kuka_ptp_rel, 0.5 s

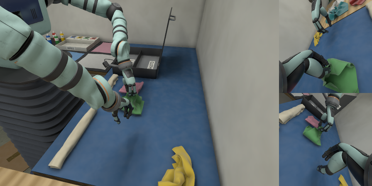R joints 90 42 -127 85 3 10 86, 490 -121 102, 0 0 -100, 41 91 0, 26, tips 13 20 105, 18 59 106, 3 58 105. L joints 61 40 -83 95 59 -50 53, 458 58 84, -6 5 -100, -74 67 7, 0, tips 13 -36 102, 18 -47 104, 3 -47 104. Torso joints 356. Base. Camera 662 -528 527, -21 79 -58, 97 25 0

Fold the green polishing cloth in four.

L: PTP_REL {A1 -0.72, A2 0.04, A3 -0.07, A4 -0.09, A5 -0.86, A6 0.42, A7 -0.03}
